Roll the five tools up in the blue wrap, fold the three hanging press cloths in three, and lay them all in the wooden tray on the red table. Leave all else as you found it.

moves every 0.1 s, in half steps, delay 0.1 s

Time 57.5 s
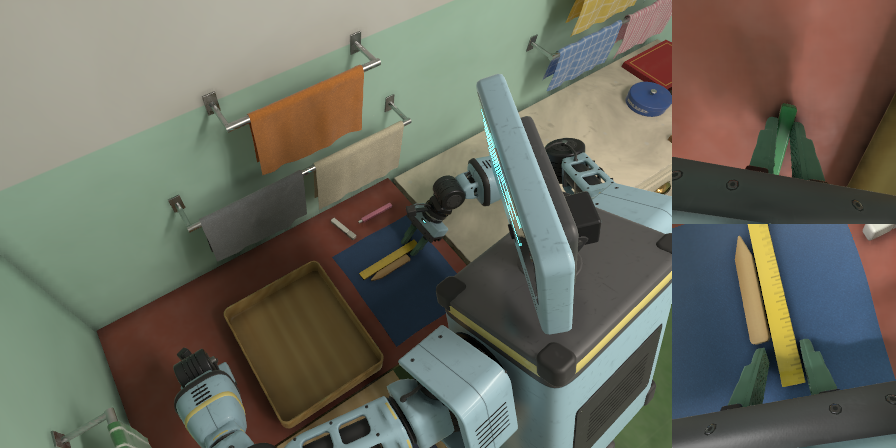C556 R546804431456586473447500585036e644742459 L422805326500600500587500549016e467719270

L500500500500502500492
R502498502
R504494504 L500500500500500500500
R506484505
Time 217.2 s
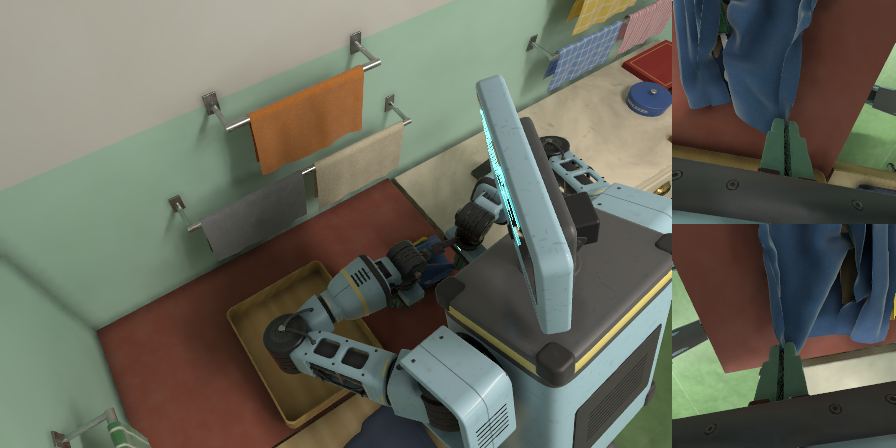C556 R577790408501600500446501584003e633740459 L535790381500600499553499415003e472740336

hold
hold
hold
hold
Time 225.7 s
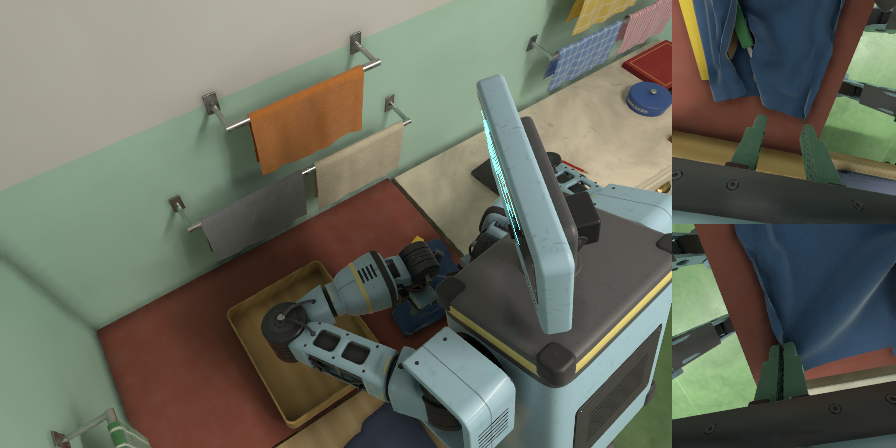C556 R585802394500600500447500585003e633751454 L539779377499600500553501415037e471732340

L474478576
L479486580
L483492580500500500504
L488494567
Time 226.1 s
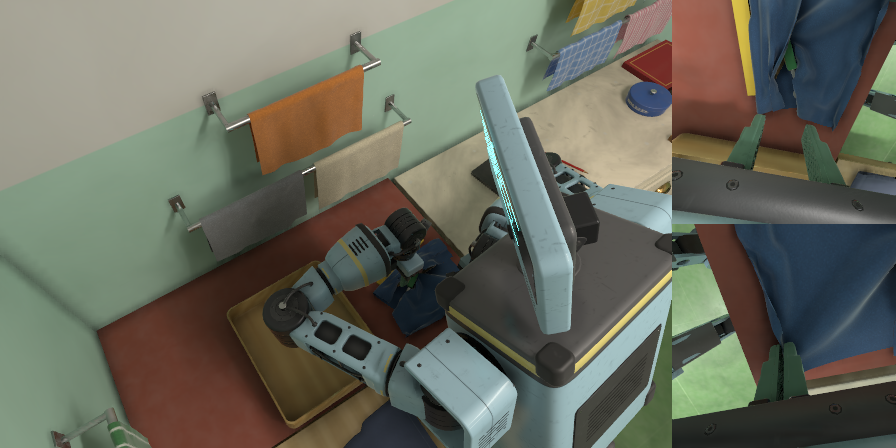C556 R585802394500600500447500585003e633751454 L533774394500600500553500415041e473728346

L494498547
L498500524
hold
L498500500
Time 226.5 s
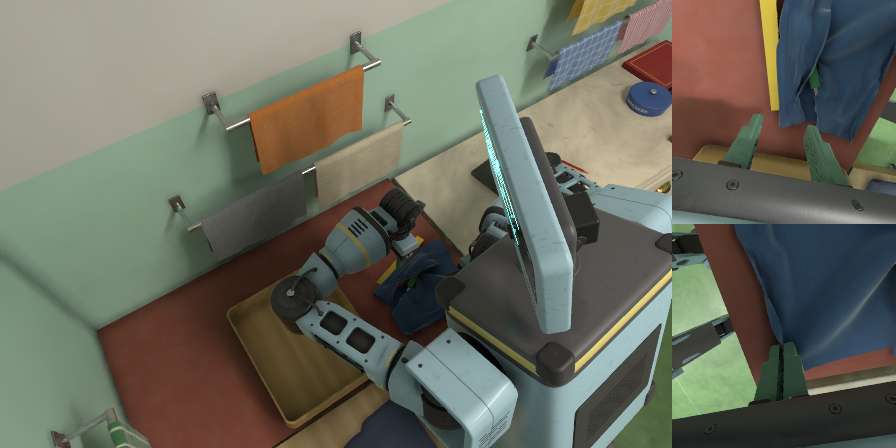C556 R585802394500600500447500585003e633751454 L532773406500600500553500415045e476727352

hold
hold
hold
hold
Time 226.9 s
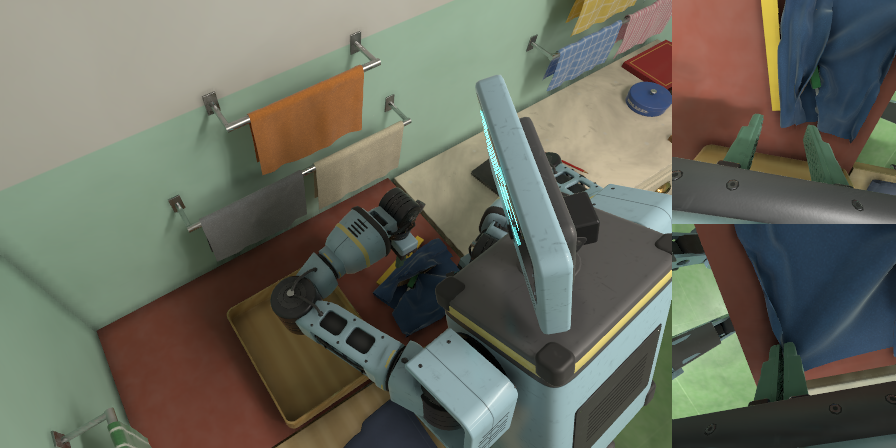C556 R585802394500600500447500585003e633751454 L531773405500600500553500415045e476727351

hold
hold
hold
hold
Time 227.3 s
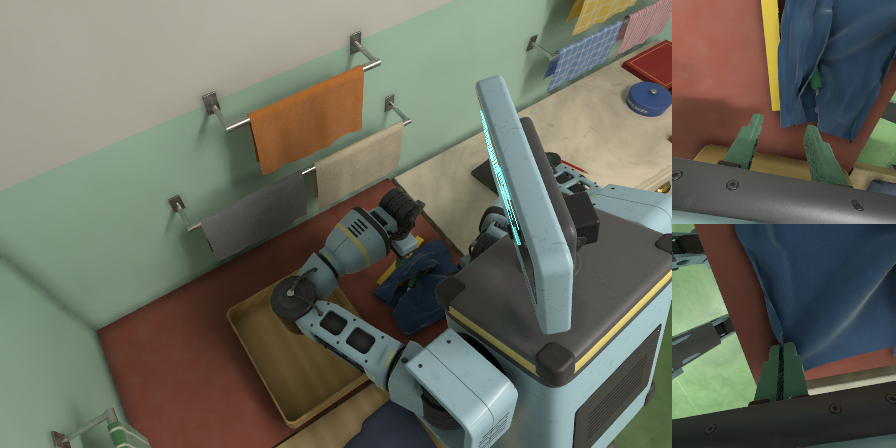C556 R585802394500600500447500585003e633751454 L531773405500600500553500415045e476727351

hold
hold
hold
hold
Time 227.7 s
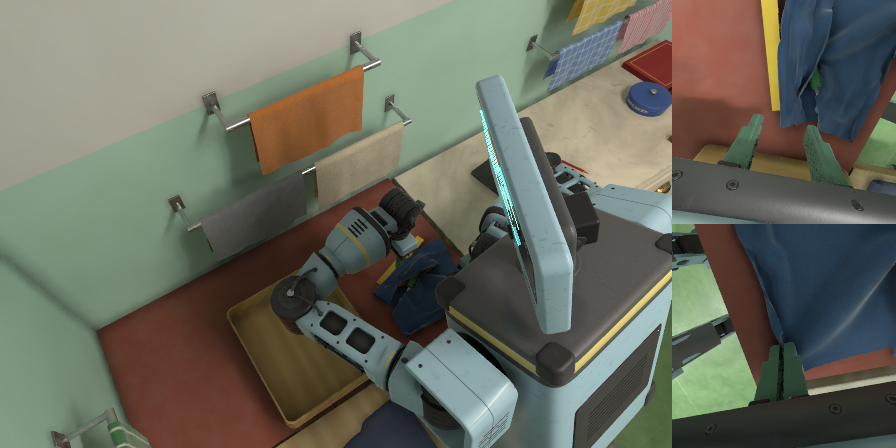C556 R585802394500600500447500585003e633751454 L531773405500600500553500415045e476727351

hold
hold
hold
hold
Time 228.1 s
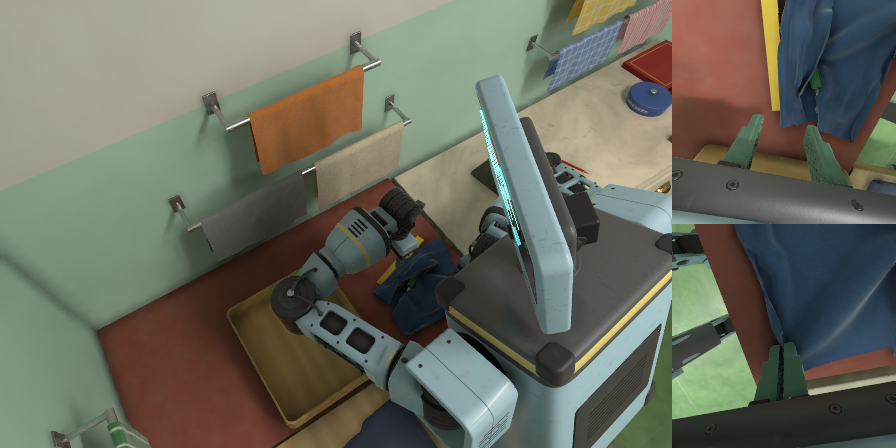C556 R585802394500600500447500585003e633751454 L531773405500600500553500415045e476727351

hold
hold
hold
hold
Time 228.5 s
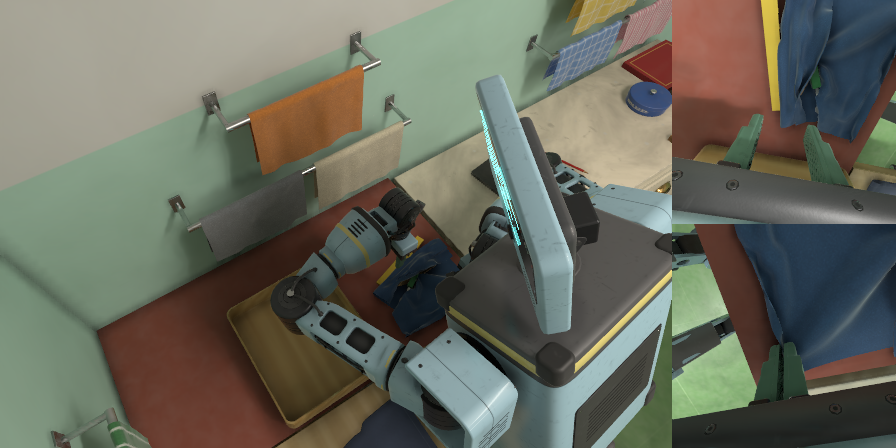C556 R585802394500600500447500585003e633751454 L531773405500600500553500415045e476727351

hold
hold
hold
hold
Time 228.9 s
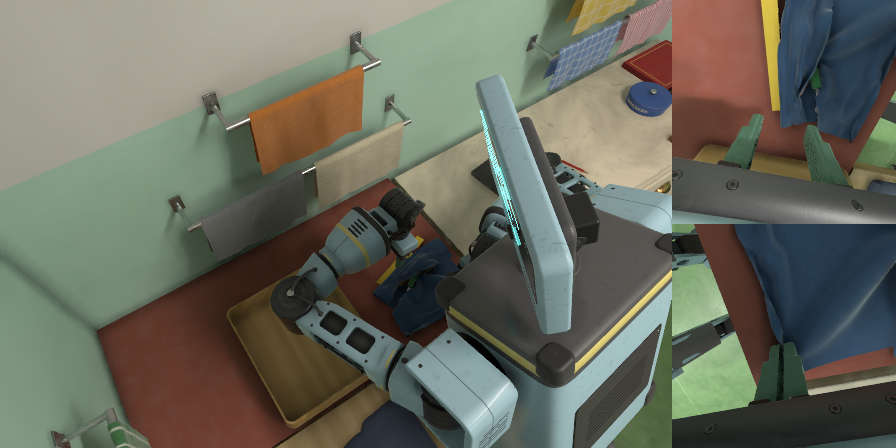C556 R585802394500600500447500585003e633751454 L531773405500600500553500415045e476727351

hold
hold
hold
hold
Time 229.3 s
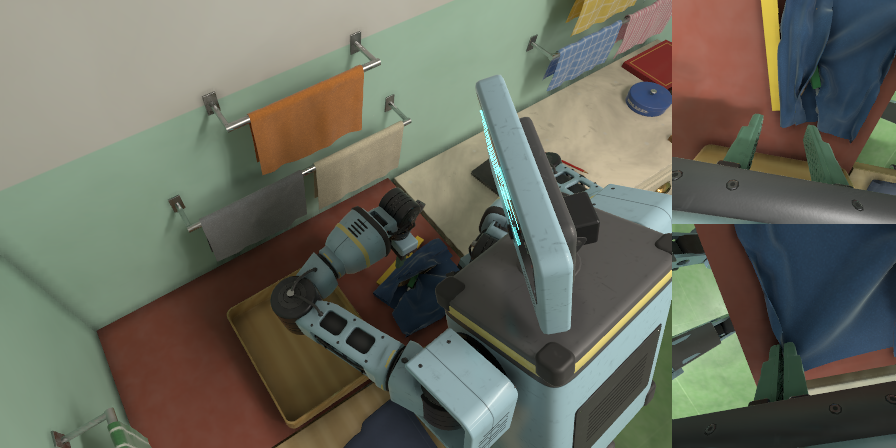C556 R585802394500600500447500585003e633751454 L531773405500600500553500415045e476727351

hold
hold
hold
hold
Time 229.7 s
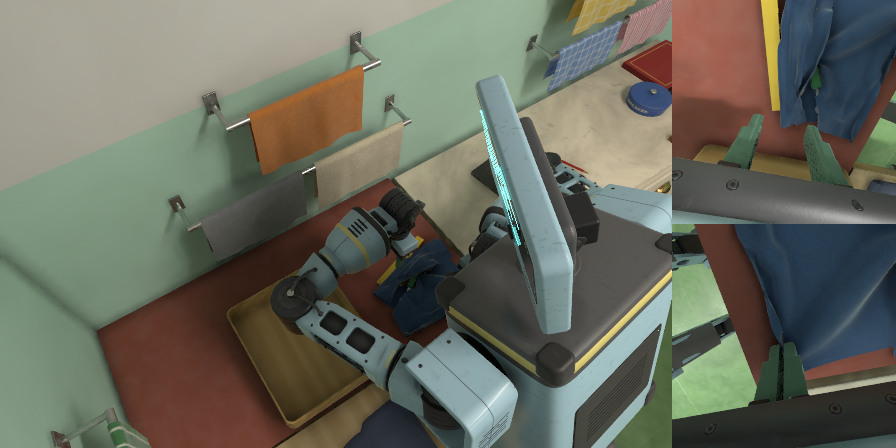C556 R585802394500600500447500585003e633751454 L531773405500600500553500415045e476727351

hold
hold
hold
hold
L505510512504492504493
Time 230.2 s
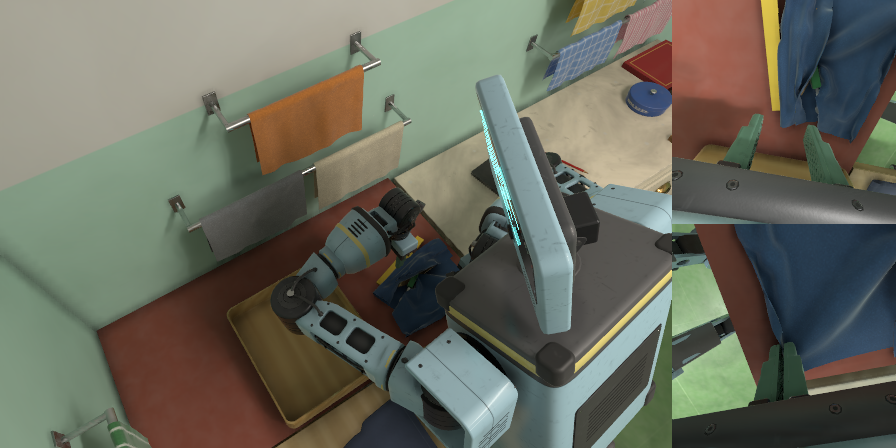C556 R585802394500600500447500585003e633751454 L531773405500600500553500415045e476727351

L510520527509482507482
L515532537511474509500
L518540543511472511487
L516544541511474509500
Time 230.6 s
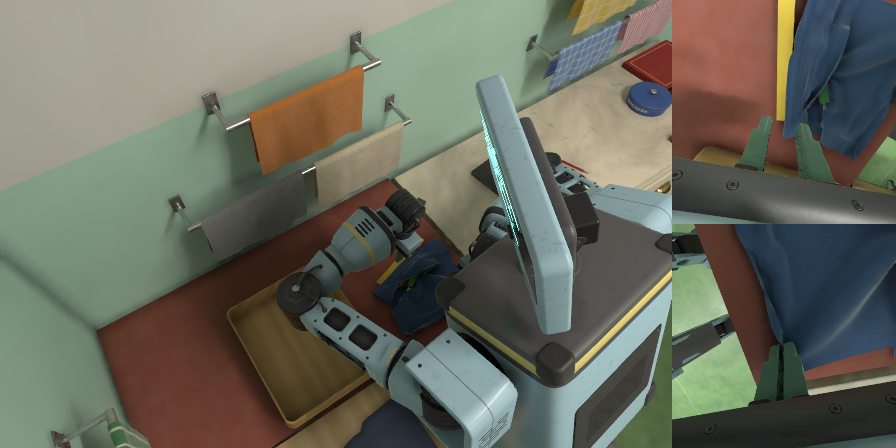C556 R585802394500600500447500585003e633751454 L534778412494600506565508425020e481730357

L513546537511480507492
L511550529508486505500
L508552525504492504495
L506556520502496502500
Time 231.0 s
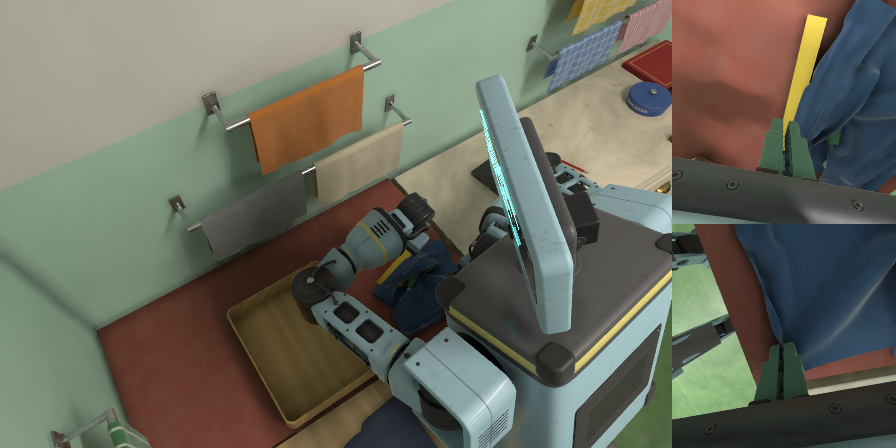C556 R585802394500600500447500585003e633751454 L537787419488599511574516435005e486734360

L505556516
L503546510
L501530506
L500516502
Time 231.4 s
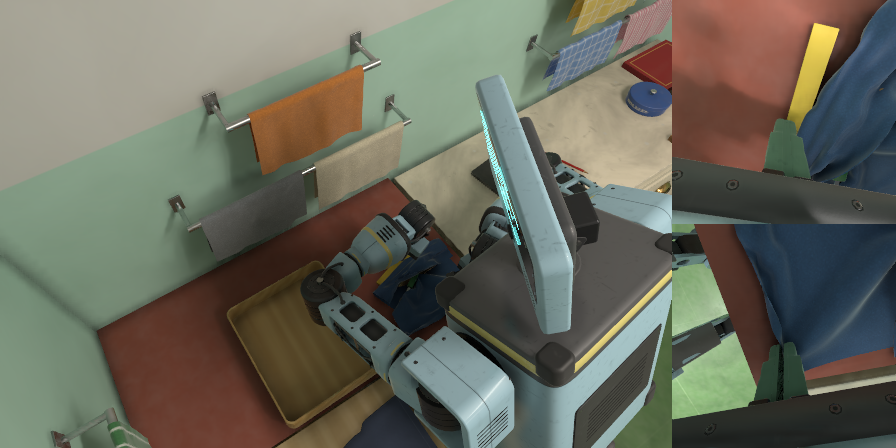C556 R585802394500600500447500585003e633751454 L538800422487599511575517436000e490740361

hold
hold
hold
hold
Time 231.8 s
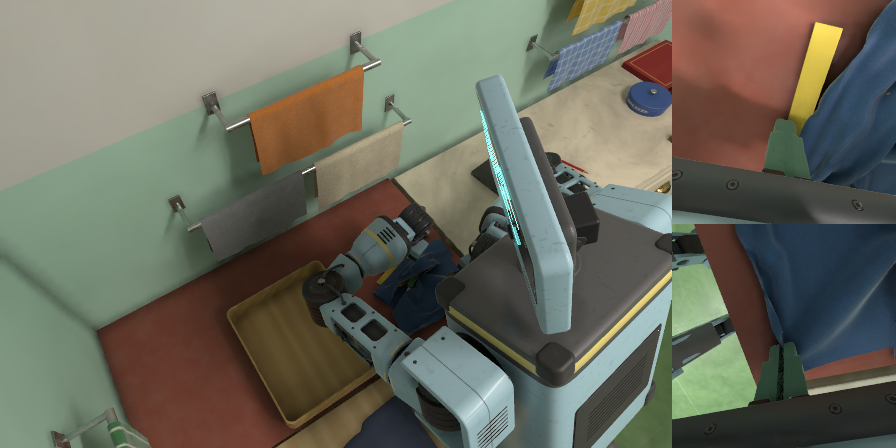C556 R585802394500600500447500585003e633751454 L538801423487599511575517436000e490740361

hold
L500502500
L500504500
L500506500
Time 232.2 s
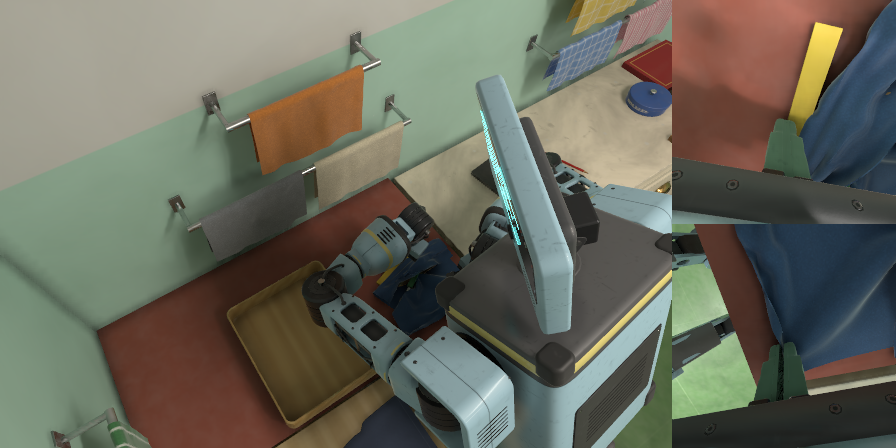C556 R585802394500600500447500585003e633751454 L538801423487599511575517436000e490740361

L500506500
L500506500
L500506500
L500506500
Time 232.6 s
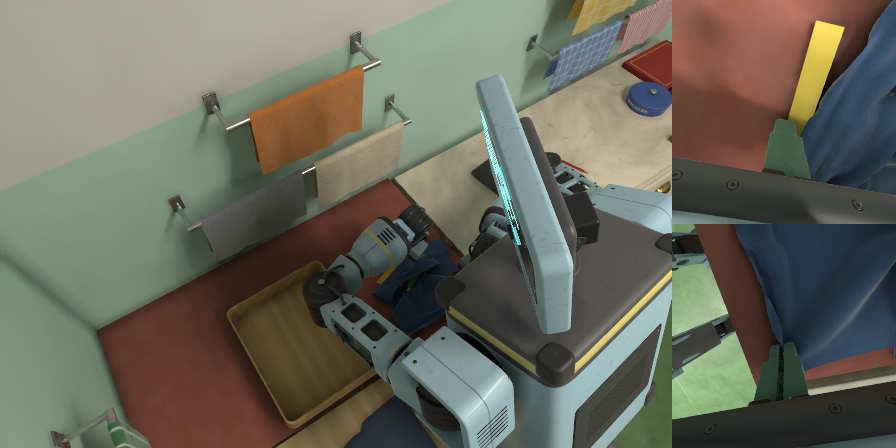C556 R585802394500600500447500585003e633751454 L538802423487599511575517436000e490741361

L500504500
L500506500
L500500500
hold
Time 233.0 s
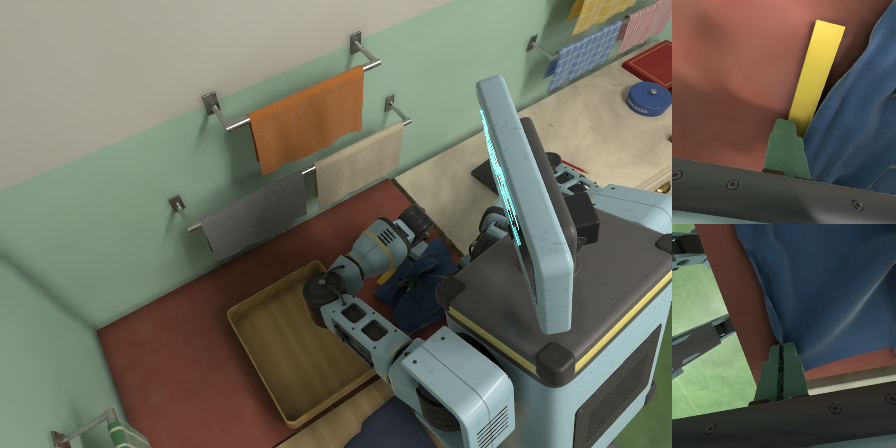C556 R585802394500600500447500585003e633751454 L538803423487598512575517436000e490741361

hold
hold
hold
hold
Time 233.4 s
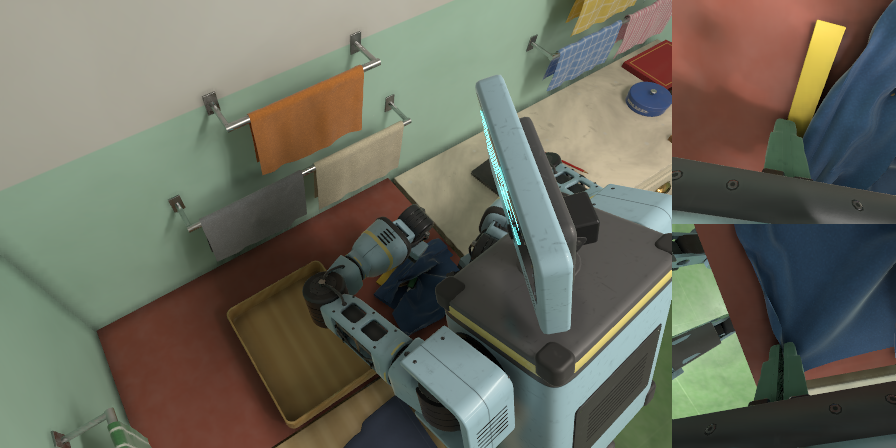C556 R585802394500600500447500585003e633751454 L538803423487599511575517436000e490741361

hold
hold
hold
hold
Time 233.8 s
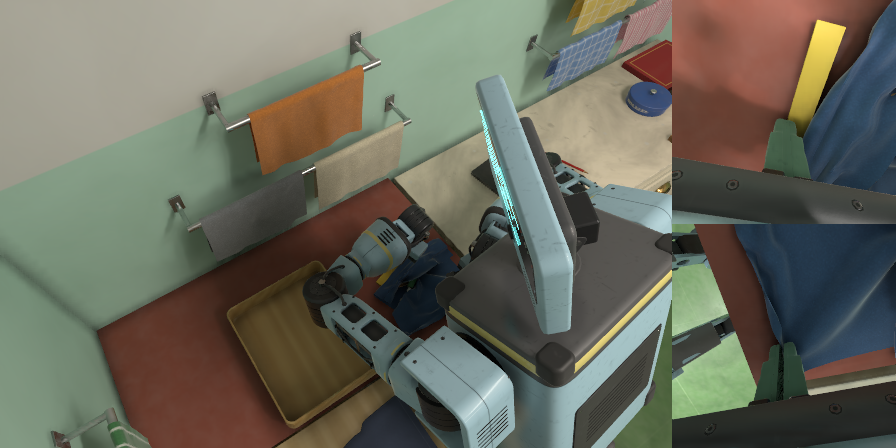C556 R585802394500600500447500585003e633751454 L538803423487599511575517436000e490741361

hold
hold
hold
hold
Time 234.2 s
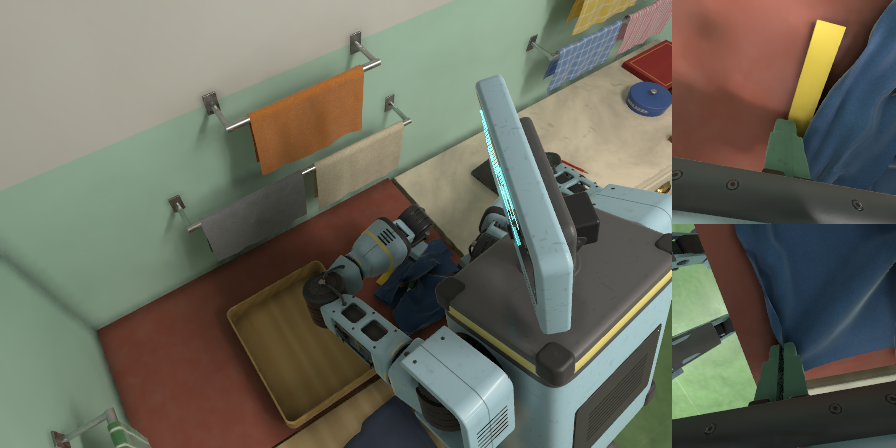C556 R585802394500600500447500585003e633751454 L538803423487599511575517436000e490741361

hold
hold
hold
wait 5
L500504500
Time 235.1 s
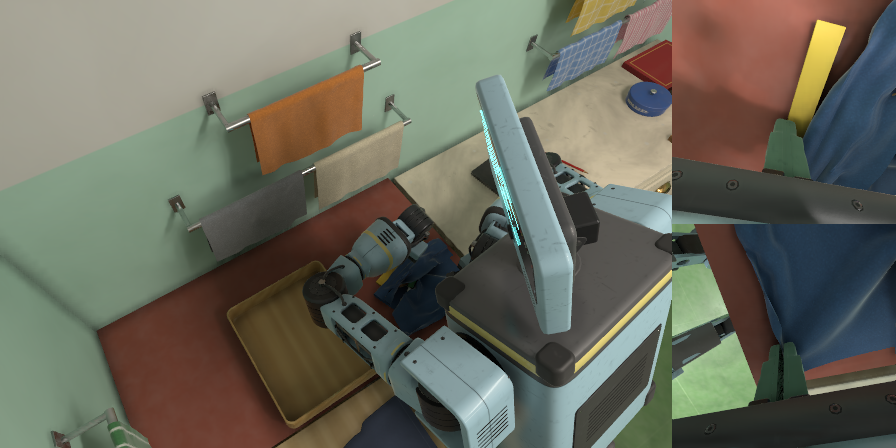C556 R585802394500600500447500585003e633751454 L538803423487599511575517436000e490741361

hold
L500506500
L498504502
L495504508500502500500
L489502515500506500500
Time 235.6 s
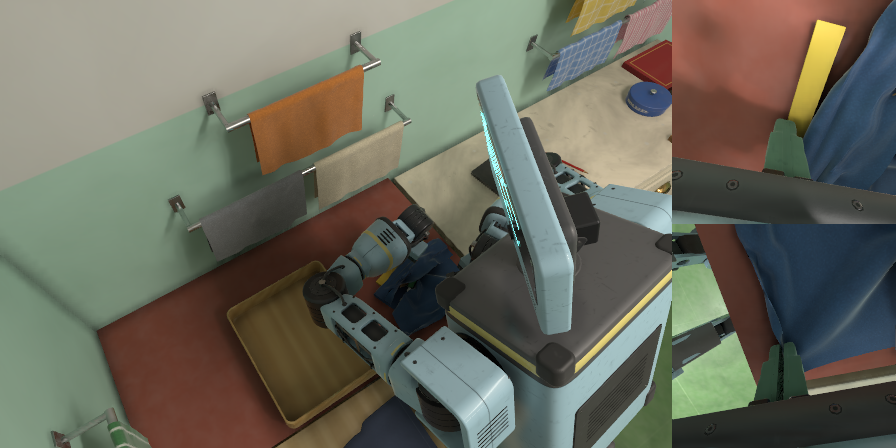C556 R585802394500600500447500585003e633751454 L538803423487599512575517436000e490741361

L486502519500508500500
L484500523500508500500
L482500526500508500500
L482498528500508500500
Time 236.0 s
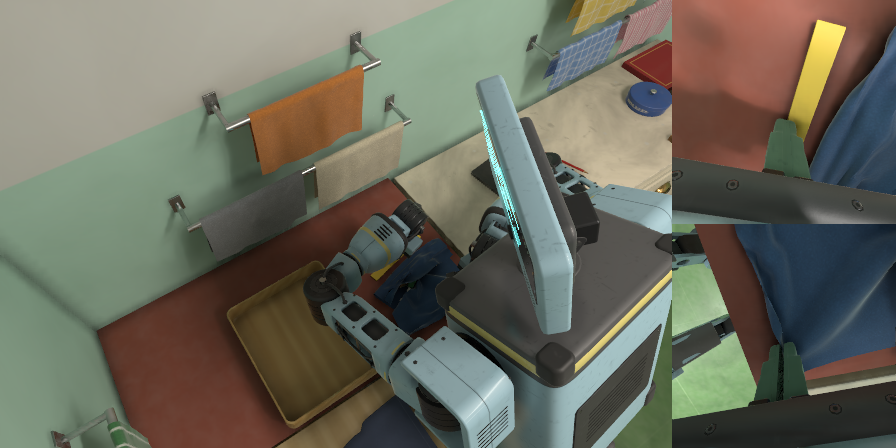C556 R585802394500600500447500585003e633751454 L534803428488599512570517431000e491739362

L482500526500508500500
L482502524500508500500
L482502524500506500500
L482502526502506500500
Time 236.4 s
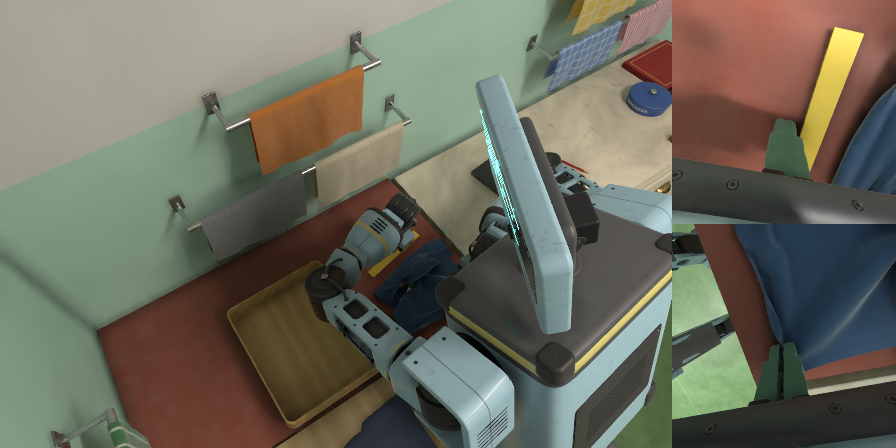C556 R585802394500600500447500585003e633751454 L530803434489599512566517427000e492738364

L482504526502508500500
L482504526500508500500
L482502526500508500500
L482502526500508500500
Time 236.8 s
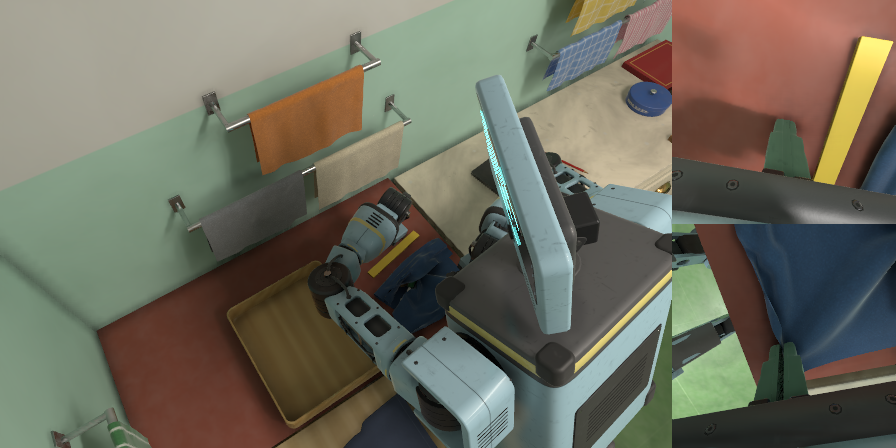C556 R585802394500600500447500585003e633751454 L527804439489599513562517424000e493738365

L484502525500508500500
L484504525502508500500
L482504526502508500500
L482504526500508500500
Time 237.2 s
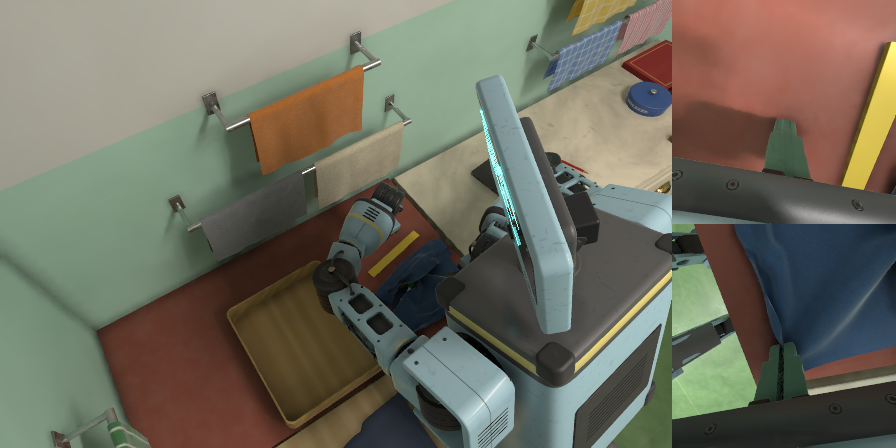C556 R585802394500600500447500585003e633751454 L523805445490598514558517420000e495737367

L482502526500508500500
L484504521500506500500
L489504517500504502500
L491502513502502502500
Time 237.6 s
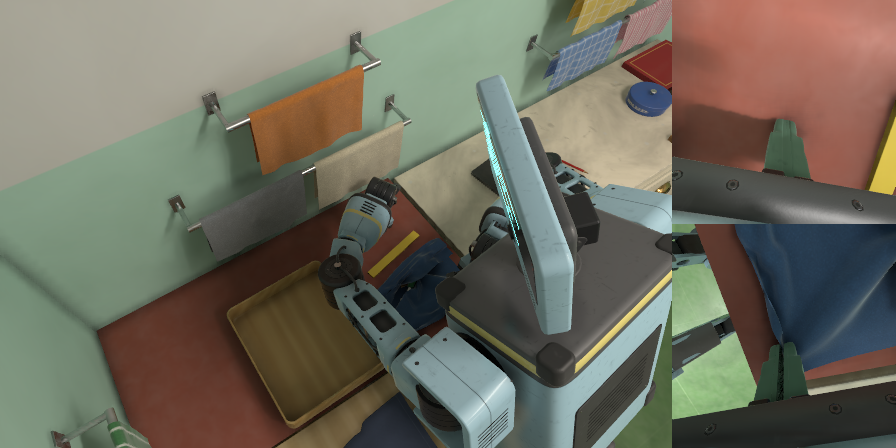C556 R585802394500600500447500585003e633751454 L519805450490599514553517417000e499736370

hold
L498502502500500500500
L498502500
hold
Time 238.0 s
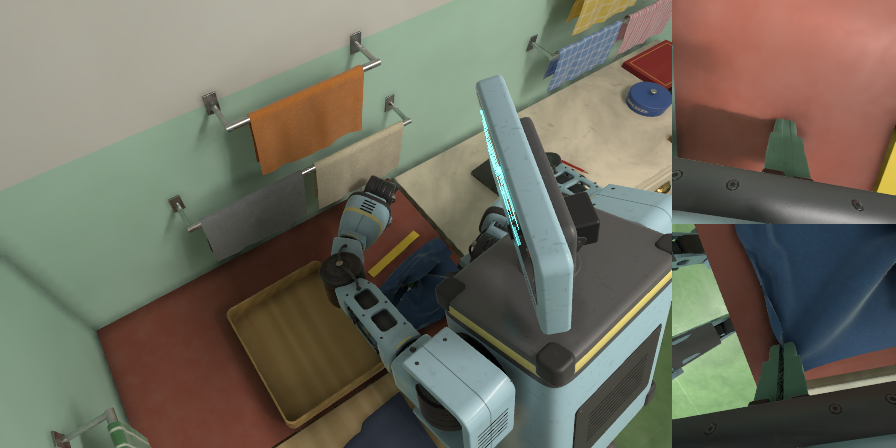C556 R585802394500600500447500585003e633751454 L519805451491599514553517417000e499736371

hold
hold
hold
hold
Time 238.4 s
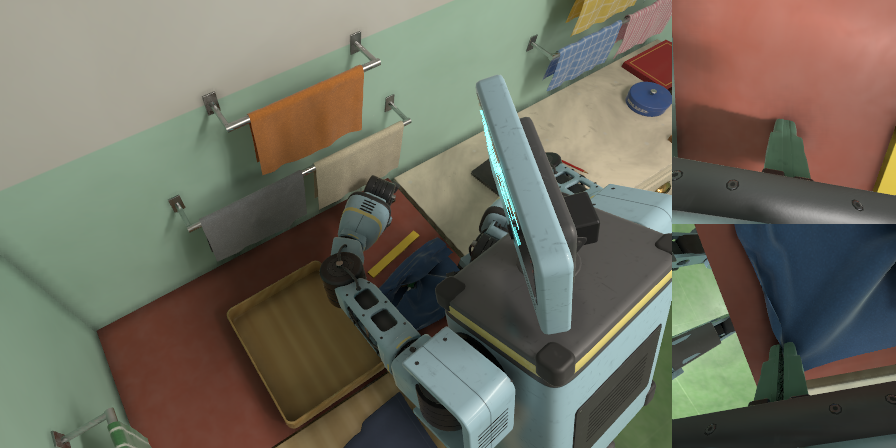C556 R585802394500600500447500585003e633751454 L519805451491598514553517417000e499736370

hold
hold
hold
hold
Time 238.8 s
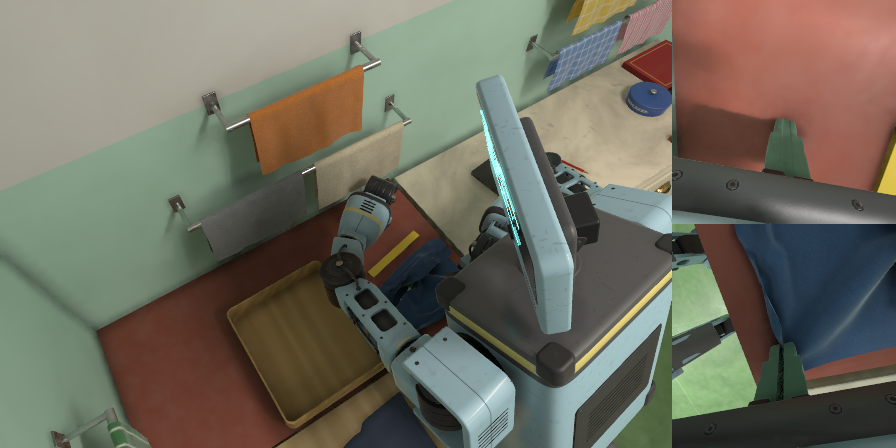C556 R585802394500600500447500585003e633751454 L519805451491598514553517417000e499736370

L502486496498498498510
L507472489496496496518
L515464483496494496500
L522468472494490495512
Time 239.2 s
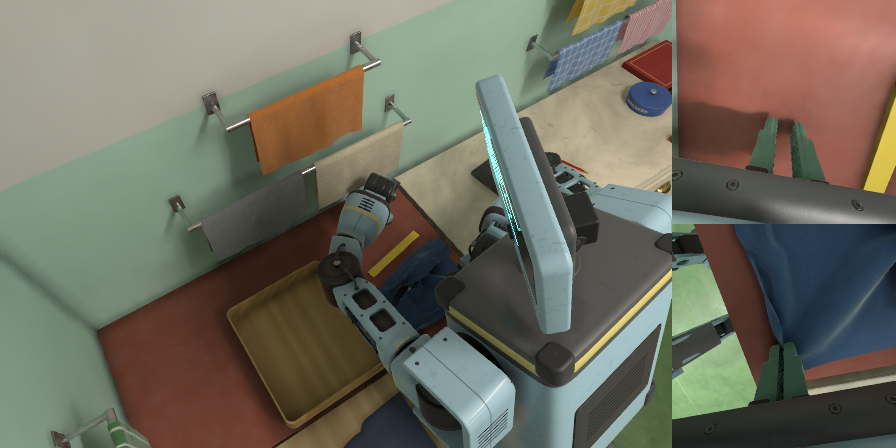C556 R585802394500600500447500585003e633751454 L520801449492599512555515418018e498735370

L529474461491488493500
L534480453491488493510
L536484449491488493500
L540490446489488493505
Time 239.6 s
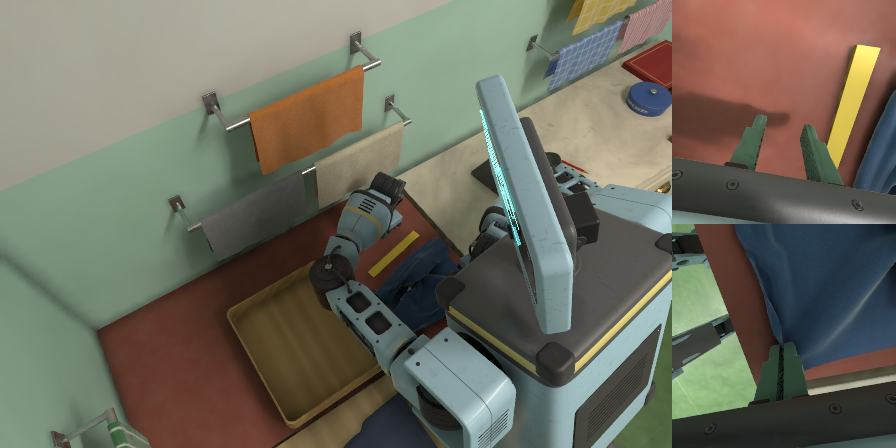C556 R585802394500600500447500585003e633751454 L526795440496600506562507422038e494733368

L538500447492490495500
L536512451494490497500
L527528464496492496500
L516540479
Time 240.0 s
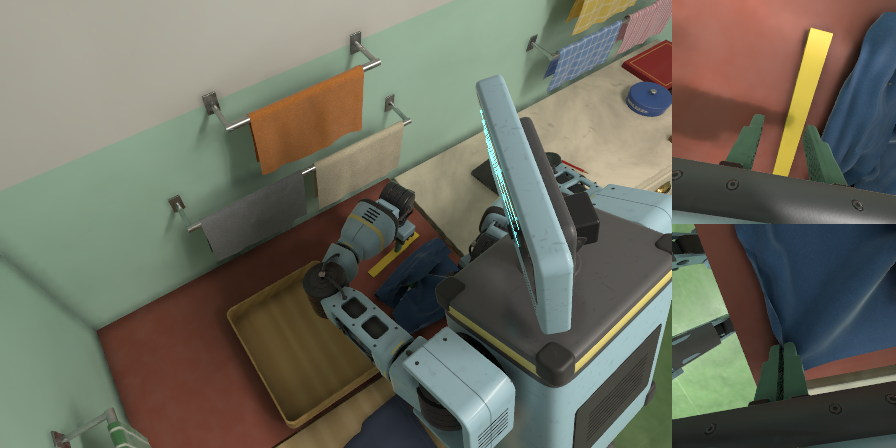C556 R585802394500600500447500585003e633751454 L534797429499600501569501427043e491736364

L507542491
L502532498
L500518500
hold
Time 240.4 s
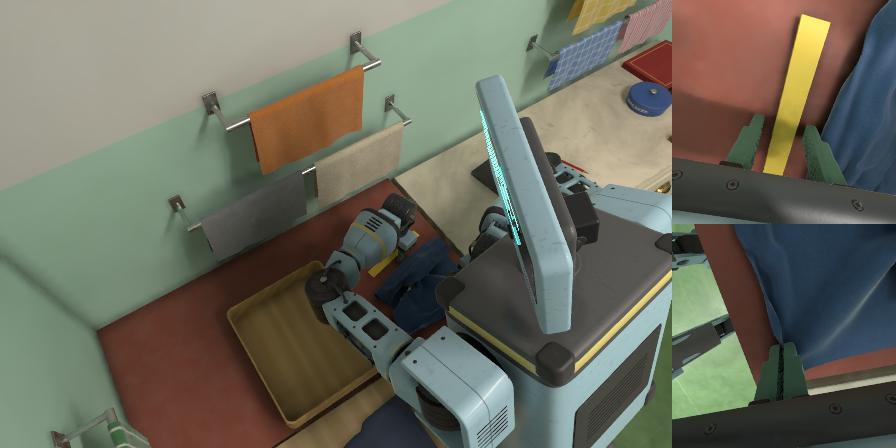C556 R585802394500600500447500585003e633751454 L535805427500600500569500428043e492740363

hold
hold
hold
hold
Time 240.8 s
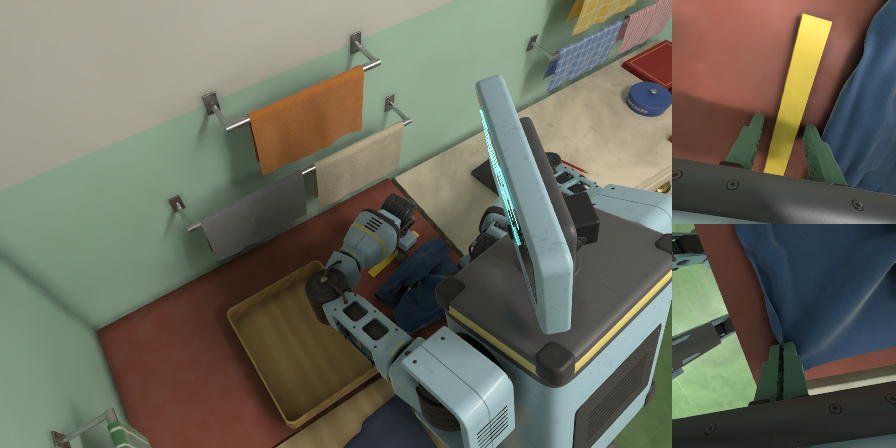C556 R585802394500600500447500585003e633751454 L535805427500600500569500428043e492740363

L500500500500498500473
hold
L500500500500500500500
hold
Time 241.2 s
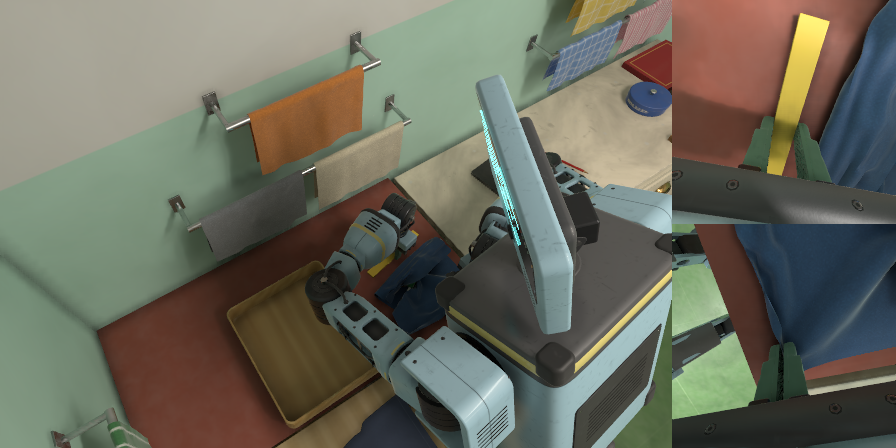C556 R585802394500600500447500585003e633751454 L535805427500600500570500428023e492740363

hold
hold
L500500500500500500490
hold
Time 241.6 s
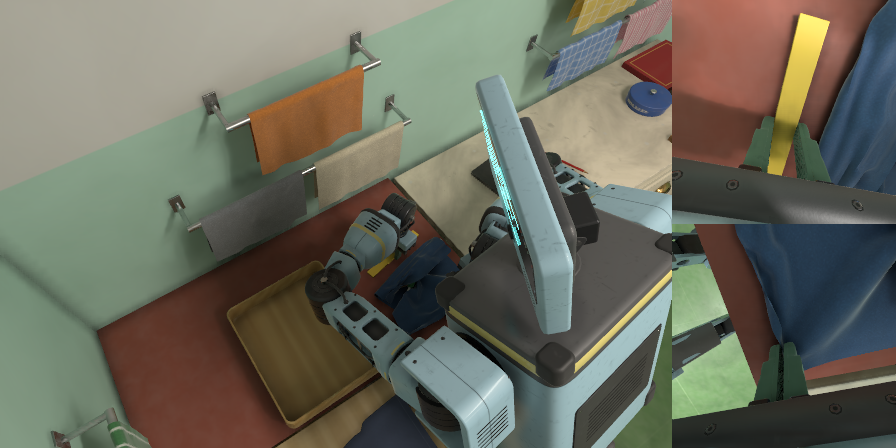C556 R585802394500600500447500585003e633751454 L535805427500600500569500428023e492740363

hold
hold
hold
hold
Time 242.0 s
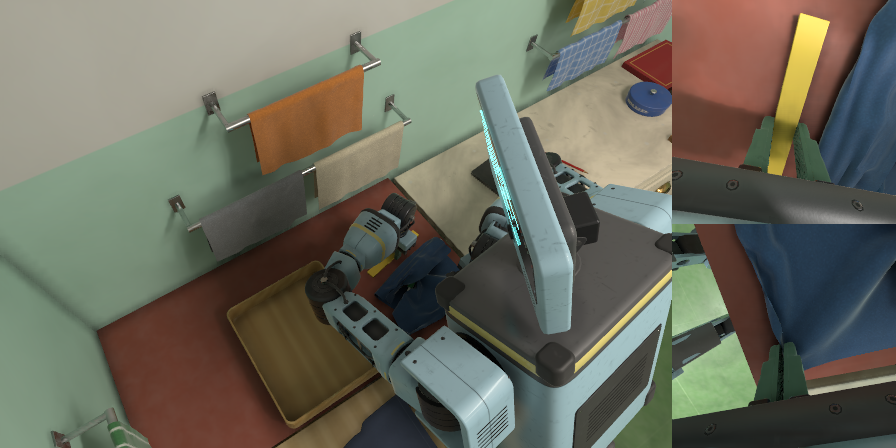C556 R585802394500600500447500585003e633751454 L535805427500600500569500428023e492740363

hold
hold
hold
L496488504
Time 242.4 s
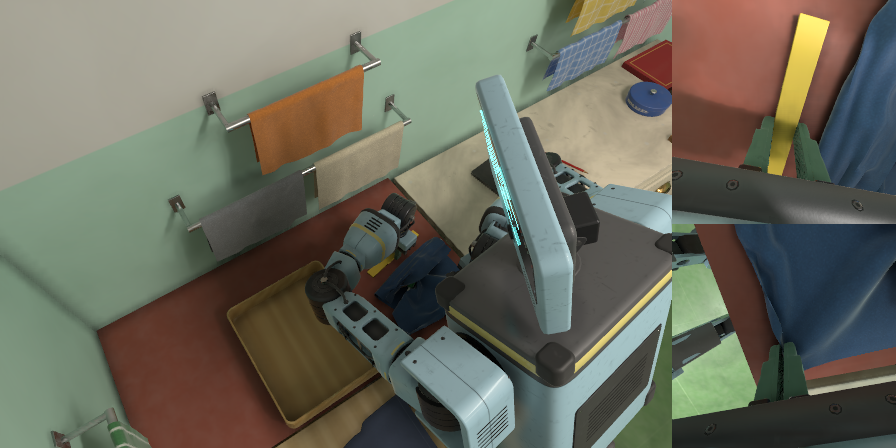C556 R585802394500600500447500585003e633751454 L535805427500600500569500428023e492740363

L493480513500502500500
L486482521500504500500
L482490530500508500500
L477496538500514500500
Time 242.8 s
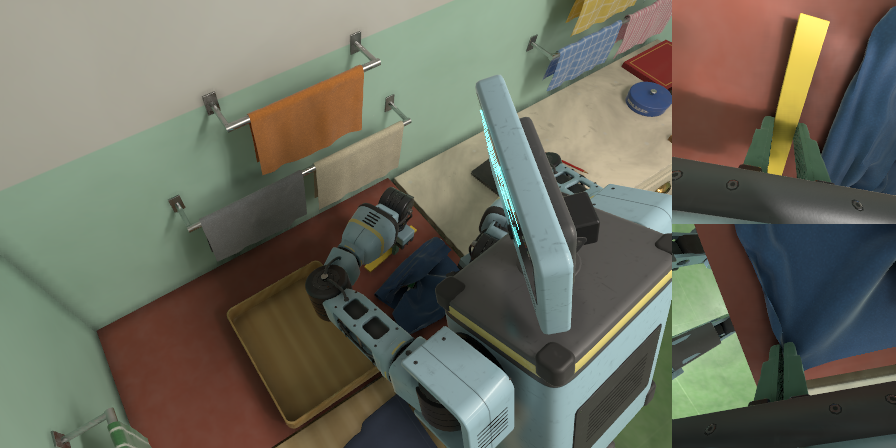C556 R585802394500600500447500585003e633751454 L533801431500600500567500426023e493738365

L474498542500518500500
L474498544500520500500
L474500542502518500500
L477504538502512500500
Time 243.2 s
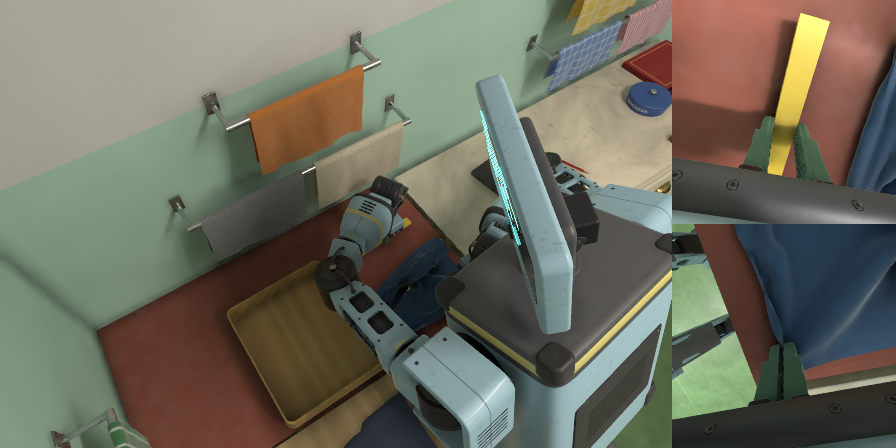C556 R585802394500600500447500585003e633751454 L527801441500600500556500417023e498736370

L481510532500508500500
L486516523
L491518513
L497512506
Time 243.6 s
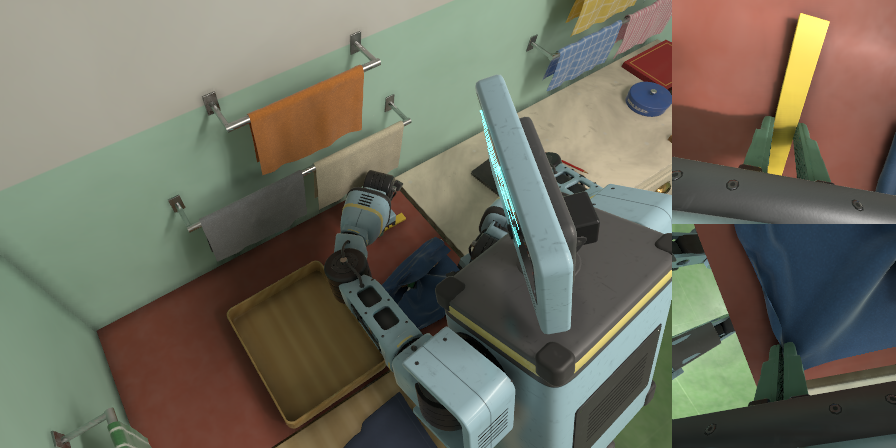C556 R585802394500600500447500585003e633751454 L524804446500600499553499415023e503736373

hold
hold
hold
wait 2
R500500500500500500508 L500500500500498500510
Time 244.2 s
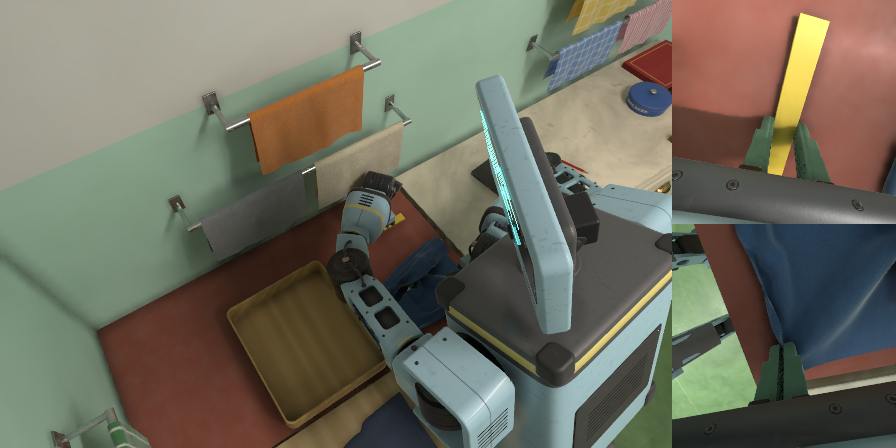C556 R585802394500600500447500585003e633751454 L524804447500600500553500415023e503736373

R500496500500500500523 L500498498502498500516
R500480500 L498484496
R498462502500500500506 L497470490
R498452504 L498452478
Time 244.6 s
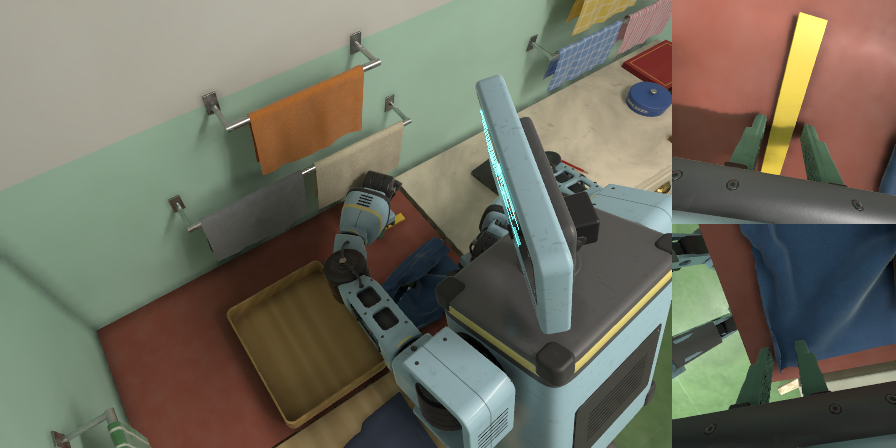C556 R585798395500600500447500585031e632749455 L523801446500600501554501416039e500735372

R496450504 L495440466
R491456511 L494434450
R489464517 L495438438
R486472525 L496446428
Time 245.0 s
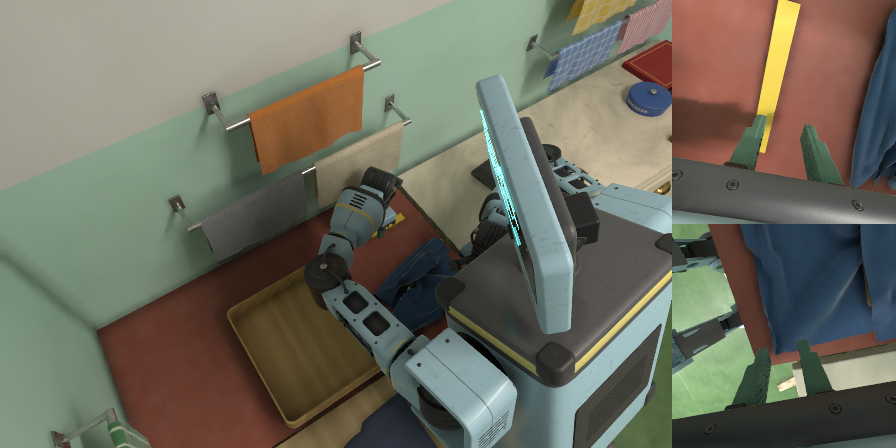C556 R584788397500600500447500585031e630744457 L522788435500600501554501416039e488729364

R483478532500500500503 L500454426498500500500
R479484534 L504470427
R475490536 L506486429
R468492547 L510496431
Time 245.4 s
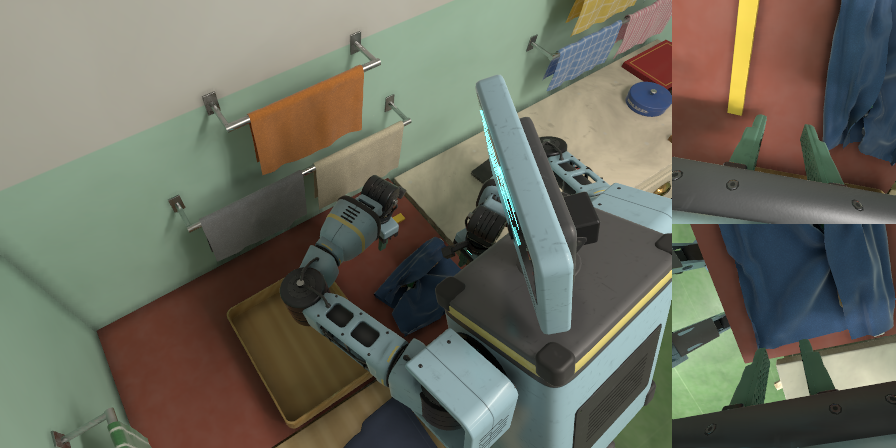C556 R579784404500600500447500585034e632739460 L522781419500600501554501416039e478727354

R463494555 L514500435498500500496
R455496564 L519502436
R450498571 L519502438498500500495
R457498560 L516500448
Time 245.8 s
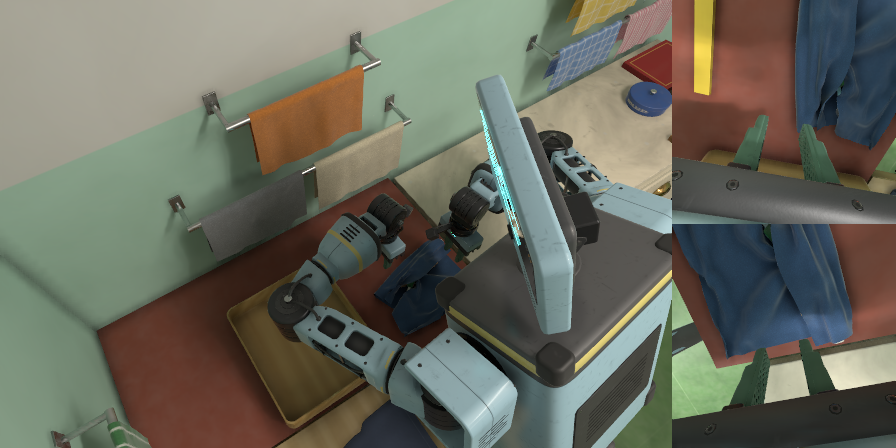C556 R570783418500600499447500585034e633736461 L526781405500600501554501416034e473729347

R471500541e494484505 L511500465
R486500521502500500500e494488503 L507500483
hold
hold
